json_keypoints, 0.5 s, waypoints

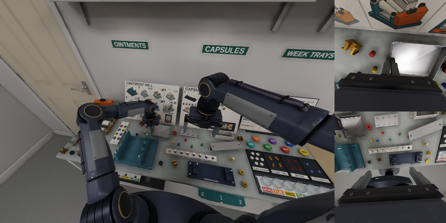R 371 -66 301, 0 0 -100, 0 -100 0, 110. L 556 222 18, 0 0 -100, -1 -100 0, 2. Base. Camera 54 16 706, 71 13 -69, 18 -98 0
{"right": {"points": [371.5, -65.9, 421.1, 371.3, -0.9, 301.1, 371.3, -130.9, 301.2]}, "left": {"points": [556.7, 222.2, 137.5, 556.1, 211.0, 17.5, 556.2, 233.2, 17.5]}, "base": [0.0, 0.0, 0.000]}

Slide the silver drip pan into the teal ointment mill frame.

{"right": {"points": [371.4, -65.8, 421.1, 371.3, -0.9, 301.1, 371.3, -130.9, 301.1]}, "left": {"points": [543.6, 224.9, 245.9, 544.1, 215.2, 125.8, 542.5, 235.1, 125.9]}, "base": [0.0, 0.1, 0.000]}
